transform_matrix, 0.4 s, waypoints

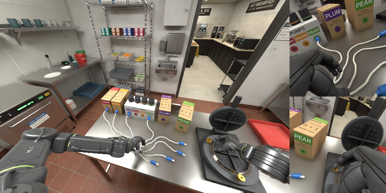R 450 -264 203, 13 37 -92, 94 -34 0, 32, tips 13 17 104, 19 62 106, 5 62 105, -8 34 55, -17 33 50. L 405 104 75, -2 -39 -92, -100 5 0, 32, tips 13 -17 104, 20 -62 105, 5 -62 105, -8 -34 55, -18 -33 50. Base. Camera 137 19 682, 77 20 -60, 25 -97 0
right matrix: 0.310 0.941 0.133 0.450 0.866 -0.337 0.369 -0.264 0.392 0.001 -0.920 0.203; gripper: 0.032; thumb: 0.013 0.017 0.104; index: 0.019 0.062 0.106; middle: 0.005 0.062 0.105; ring: -0.008 0.034 0.055; little: -0.017 0.033 0.050
left matrix: -0.051 -0.999 -0.019 0.405 -0.921 0.054 -0.385 0.104 0.386 -0.002 -0.923 0.075; gripper: 0.032; thumb: 0.013 -0.017 0.104; index: 0.020 -0.062 0.105; middle: 0.005 -0.062 0.105; ring: -0.008 -0.034 0.055; little: -0.018 -0.033 0.050
base: 0.000 0.000 0.000

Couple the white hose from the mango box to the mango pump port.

right matrix: 0.310 0.941 0.133 0.450 0.867 -0.337 0.367 -0.263 0.391 0.001 -0.921 0.203; thumb: 0.012 0.016 0.104
left matrix: -0.051 -0.999 -0.019 0.405 -0.920 0.054 -0.388 0.105 0.388 -0.002 -0.922 0.075; middle: 0.005 -0.061 0.105; ring: -0.008 -0.033 0.055; little: -0.017 -0.033 0.050
base: 0.000 -0.075 0.002
